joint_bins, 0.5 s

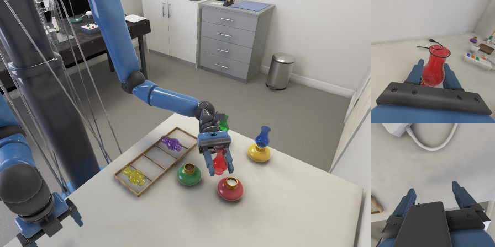R joints 7 -1 114 0 -113 -7, 415 -259 54, 0 0 -100, 0 -100 0, 94. L joints 10 6 86 69 -51 105, 633 147 109, 75 -61 -25, -63 -78 0, 47. Torso joints 686. Base. Camera 839 -258 654, -50 59 -64, 76 65 0

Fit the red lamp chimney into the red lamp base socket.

128 128 128 128 128 128 255 118 140 103 122 176 137 101 128 128 128 128
